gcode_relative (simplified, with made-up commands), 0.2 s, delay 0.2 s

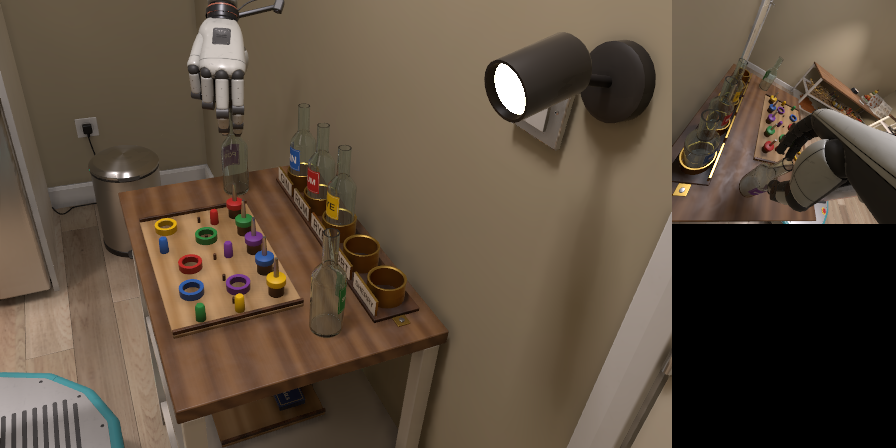R 648 164 170, -2 -1 -100, -33 -94 2, 49, tips 21 31 177, 33 101 178, 8 101 178, -14 57 94, -30 55 84. Base. Camera 364 -945 690, 36 75 -56, 91 -40 5

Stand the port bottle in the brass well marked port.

G91 G1 X0.0 Y0.0 Z0.0 A0.0 B0.0 C0.0 S39.3
M100 (thumb) 0.0 2.0 0.0
M100 (index) 0.0 -2.0 0.0
M100 (middle) 0.0 -2.0 0.0
